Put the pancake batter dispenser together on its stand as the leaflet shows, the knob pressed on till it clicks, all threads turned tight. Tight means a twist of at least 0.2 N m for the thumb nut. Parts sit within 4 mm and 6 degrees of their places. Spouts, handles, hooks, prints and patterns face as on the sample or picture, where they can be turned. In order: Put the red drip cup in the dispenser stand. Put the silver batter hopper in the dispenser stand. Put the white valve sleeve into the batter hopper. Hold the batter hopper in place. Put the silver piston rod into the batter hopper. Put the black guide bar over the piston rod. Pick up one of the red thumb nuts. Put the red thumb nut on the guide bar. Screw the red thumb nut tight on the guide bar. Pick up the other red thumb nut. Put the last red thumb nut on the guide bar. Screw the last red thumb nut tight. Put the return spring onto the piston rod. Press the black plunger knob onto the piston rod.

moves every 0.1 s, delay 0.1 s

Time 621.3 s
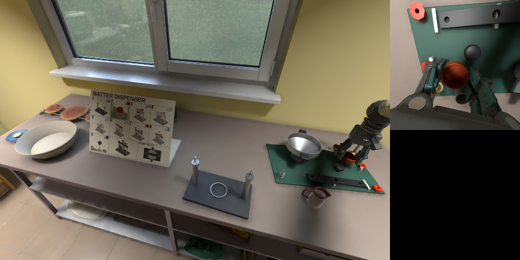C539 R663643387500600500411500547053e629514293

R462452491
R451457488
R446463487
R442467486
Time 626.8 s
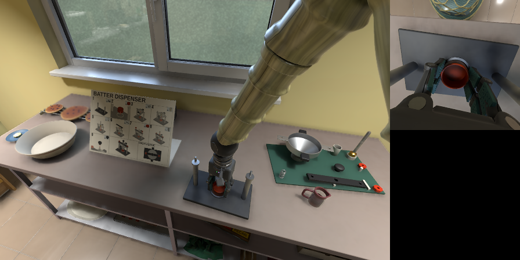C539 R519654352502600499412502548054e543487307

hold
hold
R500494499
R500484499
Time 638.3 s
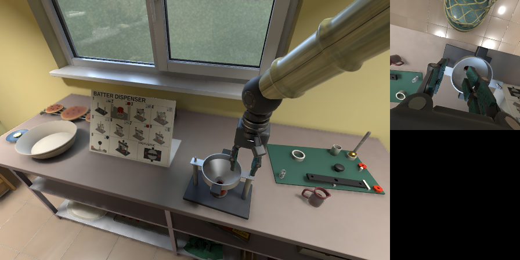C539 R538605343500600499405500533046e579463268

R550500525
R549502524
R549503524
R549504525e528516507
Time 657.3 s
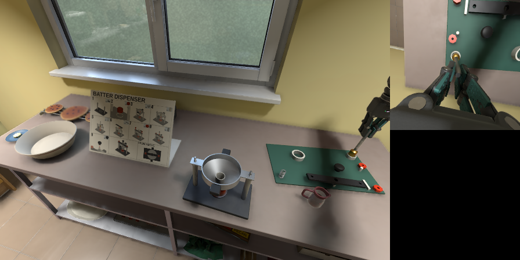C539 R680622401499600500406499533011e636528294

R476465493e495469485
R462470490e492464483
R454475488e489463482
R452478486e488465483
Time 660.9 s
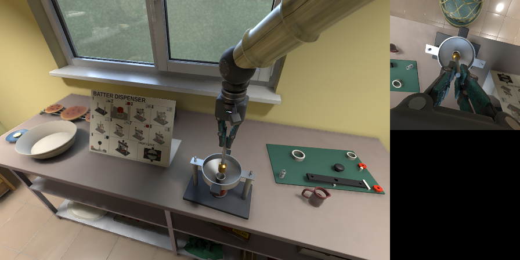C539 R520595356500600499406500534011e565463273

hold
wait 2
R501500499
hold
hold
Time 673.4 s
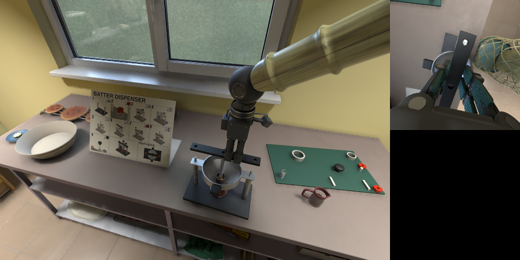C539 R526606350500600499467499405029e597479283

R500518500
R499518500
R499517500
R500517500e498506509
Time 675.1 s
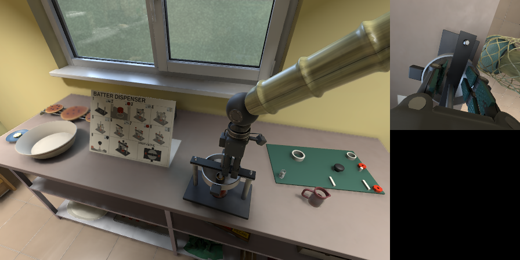C539 R526622350500600499467499405042e594484291

R501490500
R504481500
R515475500
R527475500
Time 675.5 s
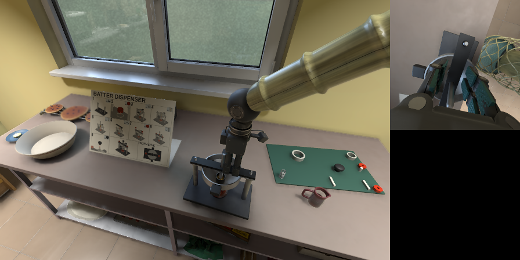C539 R528616350500600499467499405042e598481286

R540482501e534501475
R548489502e537506476
R552495502e536508477
R552499502e534509478
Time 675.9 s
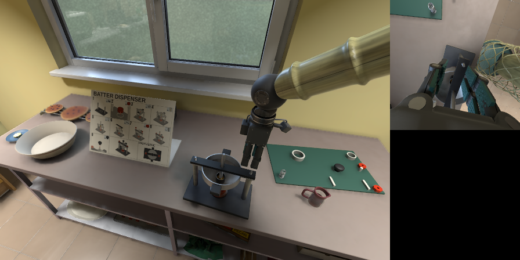C539 R546609350499600500467499405042e614483275

R552502501e532510479
R553504501e531511479
R552505501e529513480
R551506502e527514481
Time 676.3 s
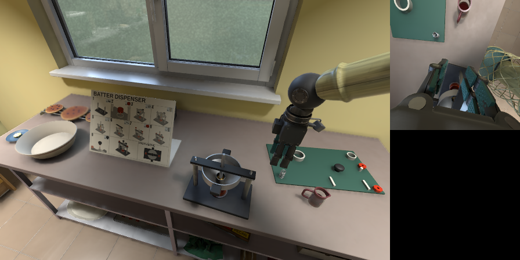C539 R569610351499600499467499405042e628489265

R551507502e525514482
R552509502e524514483
R552510502e523515484
R551510501e522516485
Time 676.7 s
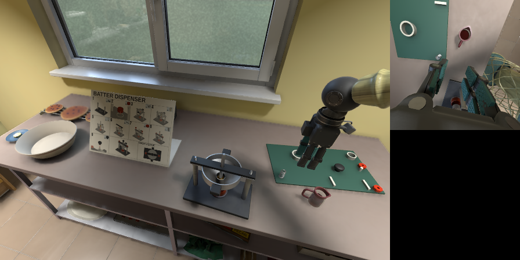C539 R592613351499600499467499405042e640496257

R551511501e521516485
R550511502e519516487
R550512502e517517488
R550513502e516517489
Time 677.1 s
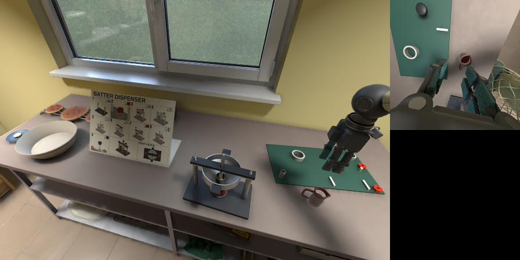C539 R615618352499600499467499405042e649504251

R550514501e516518490
R549514502e515517492
R550515502e514518493
R549516502e512518495
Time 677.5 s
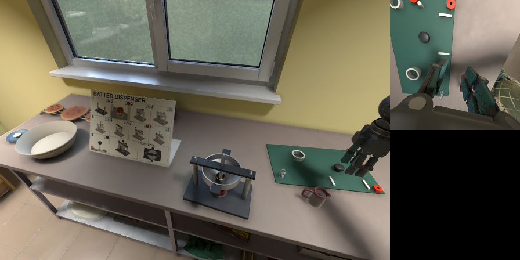C539 R637625352499600499467499405042e656512247

R548517501e512519495
R548519501e511519498
R547521501e510519501
R545523502e509520503
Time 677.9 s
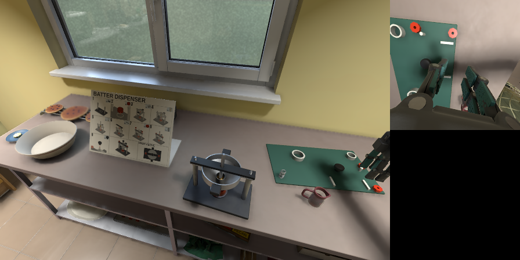C539 R659633353499600499467499405042e661521246

R540526502e508521505
R532529501e507521506
R519525501
R505518501
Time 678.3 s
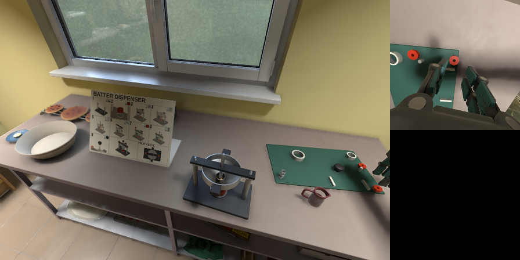C539 R676645353499600499467498405042e664530248

R499510501501501499500
R498504500
hold
hold
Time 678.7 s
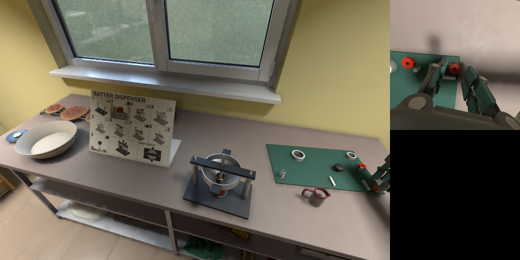C539 R677649353499600500467499406042e664531250

hold
hold
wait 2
R499499501
hold
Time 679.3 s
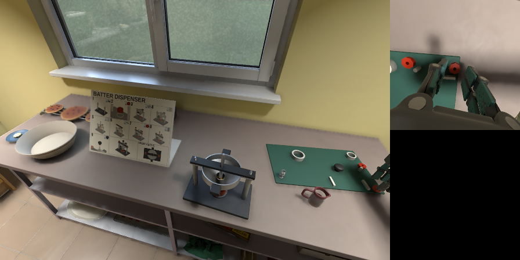C539 R676649353499600500467500406042e664531250

hold
hold
R500507500
R500514501
R500516501
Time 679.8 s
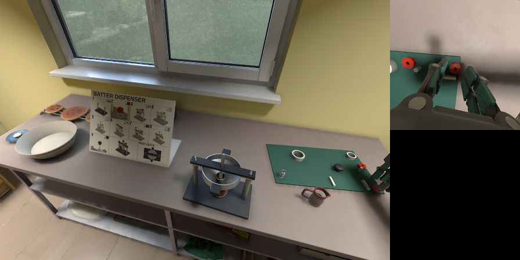C539 R677651353499600500467500406042e664532251

R499512500
R499507500
R499505500
R499504500
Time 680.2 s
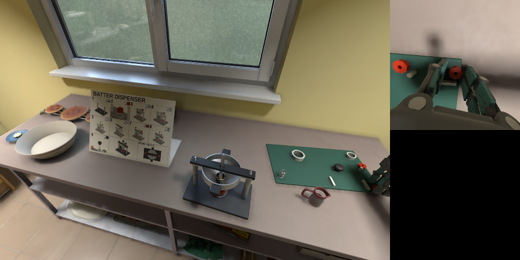C539 R677656354499600500467500406042e664534253

R500503500
hold
hold
R499499500500500500460
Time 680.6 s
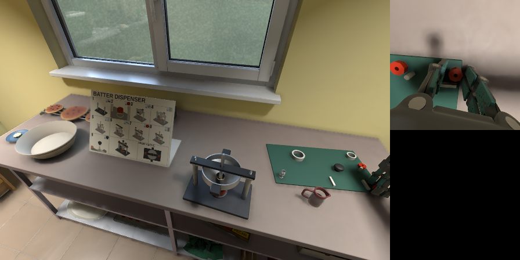C539 R677658354499600500467500406042e664534253

R499499500500500500460
R499499500500500499460
R499499500500500499474
hold
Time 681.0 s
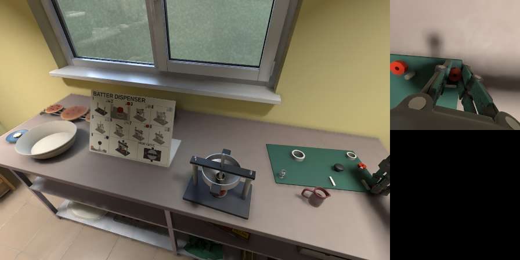C539 R677657354500600500467500406025e664534253

hold
hold
hold
R498489500500499500500e502500495
R493478500500496500500e501494491
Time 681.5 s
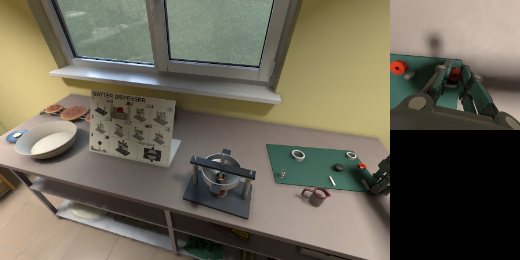C539 R676656353500600500467500406025e664534252

R479470498500488500500
R464465497500480500500
R453464496499474500500
R447466496499470500500e495482490
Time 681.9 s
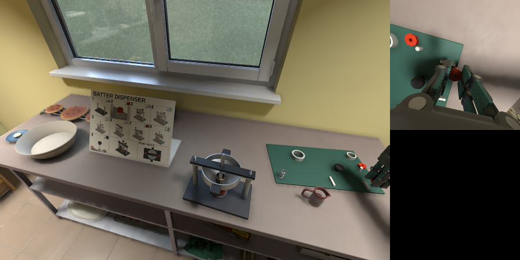C539 R663642353500600500494500400025e663526247

R444469496499468500500e496486492
R443470496499468501500e495487495
R442471496499467501500e494486498
R441472496500467501500e493487501
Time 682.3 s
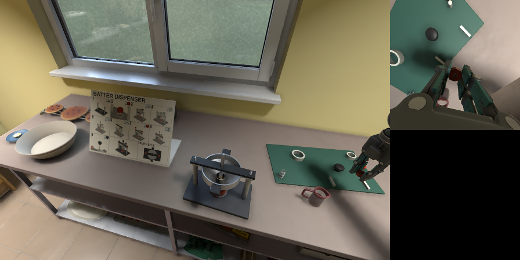C539 R638628351501600500542499409025e660519244

R441473497500467501500e492488504
R441474497499466501500e492489507
R441475496499466501500e491489510
R440476496500466501500e489488512
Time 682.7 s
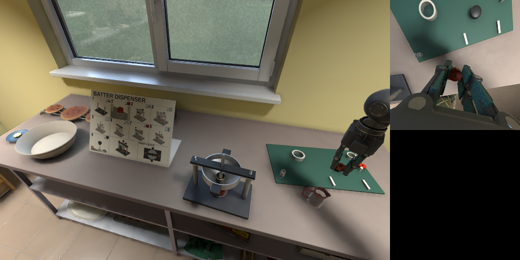C539 R612617349500600500581499442025e656513247

R440477496500466500500e488488514
R440477496500466500500e487489517
R439478496499466501500e485490520
R439479496499466501500e483490523
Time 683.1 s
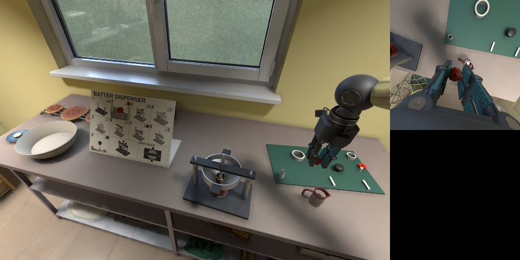C539 R586607348501600500599499490025e650508254

R438481496499465501500e482491525
R438482497500465501500e481492527
R438484496500465501500
R438487496499465501500
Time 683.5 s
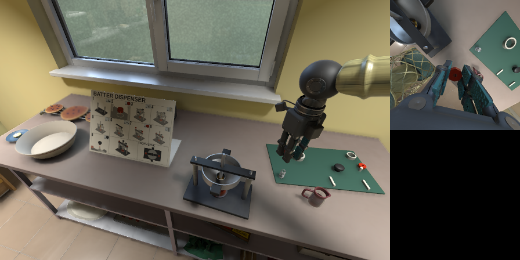C539 R560598346501600500591499542025e641503266

R447495497499470501500
R459503498500477501500
R477511499500487502500e493508519
R491514500500495501500e500510512
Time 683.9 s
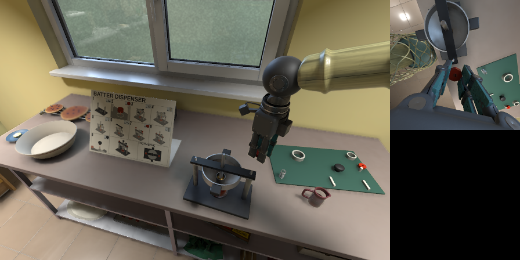C539 R542599345501600500571500570025e634502277

R497510500e501507506
R499505500e500502502
R499501500
hold
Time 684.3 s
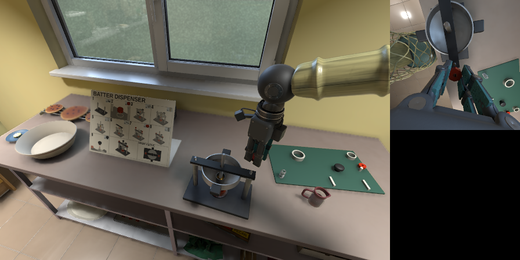C539 R542602345500600500570500571025e634504279

hold
R500500500
hold
R500500499
R501501499
hold
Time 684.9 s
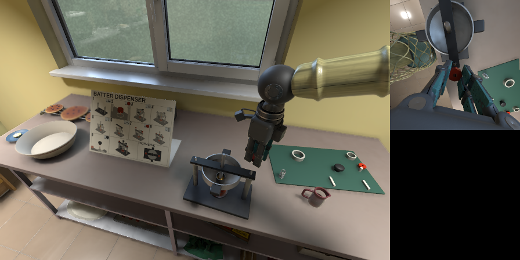C539 R542602345500600500570500571025e634504278

hold
hold
R499507500499500500500
R499515500498500500500
R500519500498500499500
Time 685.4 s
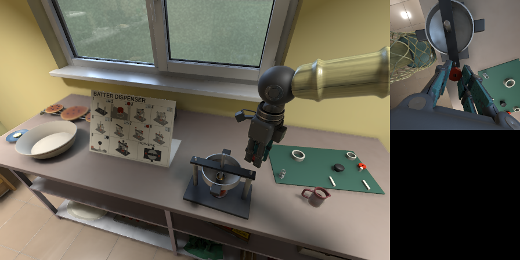C539 R542605345500600499570501571025e633505280

R500518500
R499517500500500500500
R499517500
R500517500
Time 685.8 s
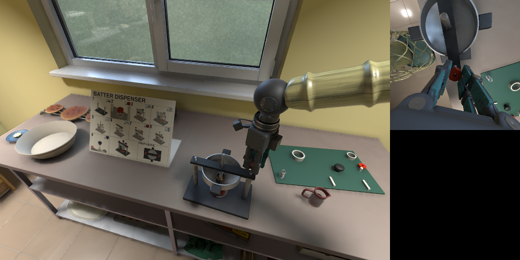C539 R542613345501600497570501571025e632508284

R500514500
R500509500
R500505500
R501502500
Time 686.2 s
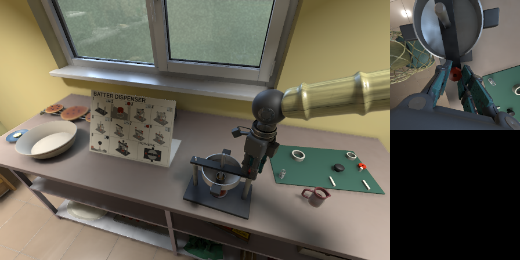C539 R542618345500600498570501571025e632509285

hold
hold
R501502500500512499500e498499501
R500502500500525499500
R500502500500538499500
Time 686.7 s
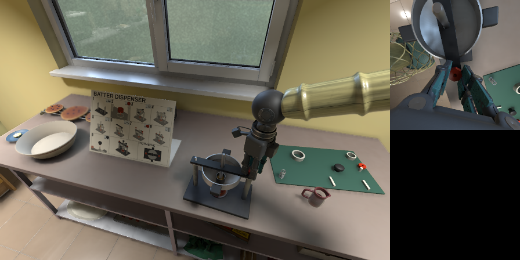C539 R542618345500600498579501562025e631508285

R500502500500548499500
R500502500500553498500e480476497
R500502500500554498500
R499502500500555498500
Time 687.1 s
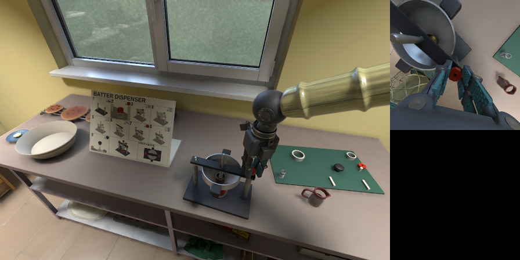C539 R542618345499600498600500495025e624498283

R498501500499556497500e468471498
R498501500499557497500
R498501500500558498500
R498501500500559498500
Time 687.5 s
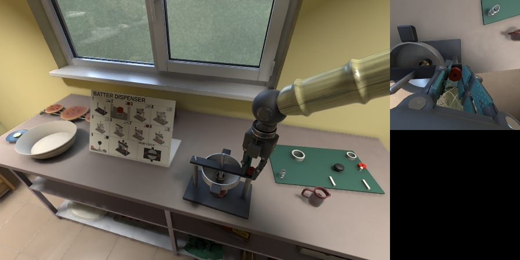C539 R541618345499600498562499422025e610485281

R498501500499559498500e455470497
R498501500499559498500
R498500500499559498500
R498500500499559498500
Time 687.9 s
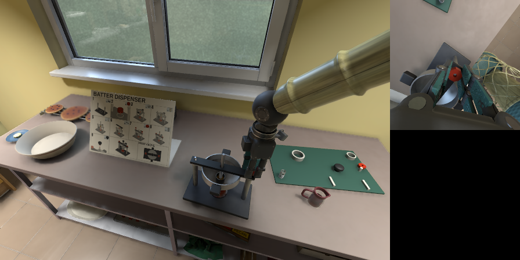C539 R541618345499600498477498403025e590473279

R498500500499559498500e446481496
R498500500499560498500
R499500500499559498500
R499500500499559498500
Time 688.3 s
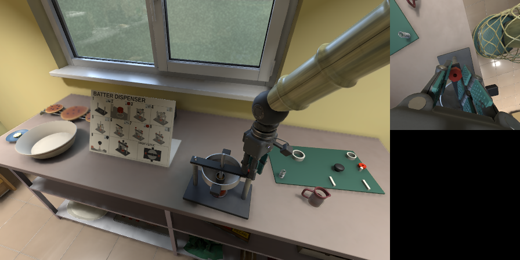C539 R541618345500600498410499457025e568465277

R499500500500559498500
R499500500500559497500
R499500500499559497500
R499500500499555497500e447500498
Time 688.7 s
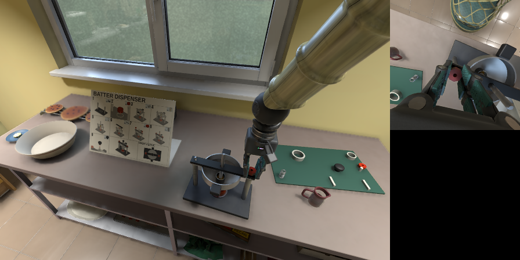C539 R541618345499600498411500545025e545462275

R499500500500549497500e456502498
R500499500500546497500e469502499
R500499500499545498500e486501500
R500499500499544498500e493501500
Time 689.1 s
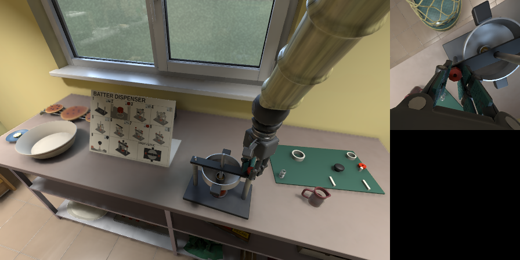C539 R542618345500600498466502594024e534463275

R500499500499544498500e497501500
R499499500499545499500e496501501
R499499500500545499500e497500501
R499499500500545499500e497500500
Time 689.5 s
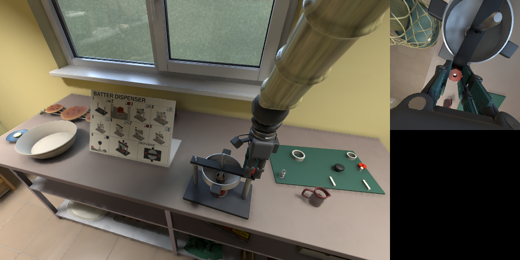C539 R541618345500600498533502594024e533463275

R499500500500545499500e499501500
R499500500500544499500e497501500
R499499500500537499500e499500500
R499499500500527499500e500500500
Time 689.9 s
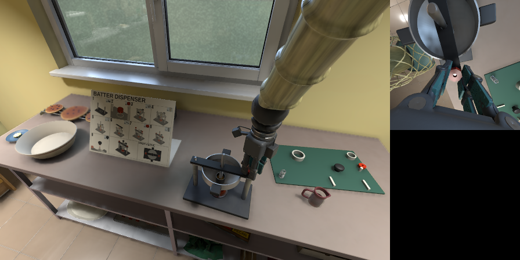C539 R541618345500600498584501554024e533463275

R499499500500515499500
Re498500500
hold
hold
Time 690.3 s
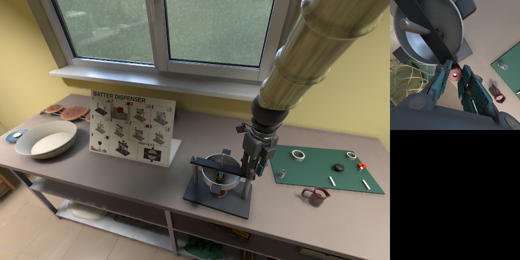C539 R541618345500600498593501536024e534463275

R499499500500499499516
hold
hold
R500500499500500500500
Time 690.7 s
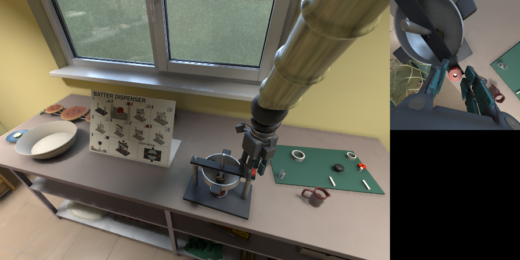C539 R541618345501600498593500537041e533463275

R501501499500496500500
R500500500500480500500
R500500500499462501500
R501500500499450501500e547500503
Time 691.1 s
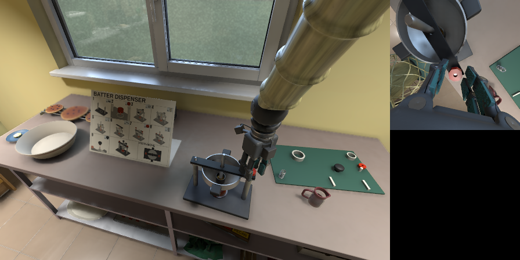C539 R541618344501600498583501556041e540463275

R501500500500444501500
R500500500500442502500
R499500500499442501500e553507504
R500500501499442501500
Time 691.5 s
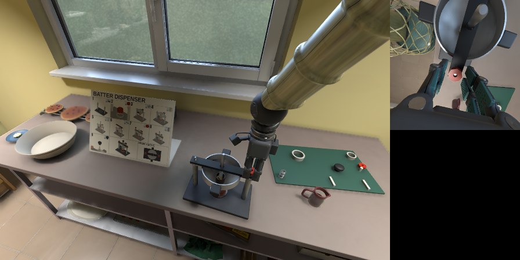C539 R541618344501600498513502599041e563464277

R500500501500442502500
R500500500500442502500e553515505
R499500499500442501500e554519506
R500500500499442501500
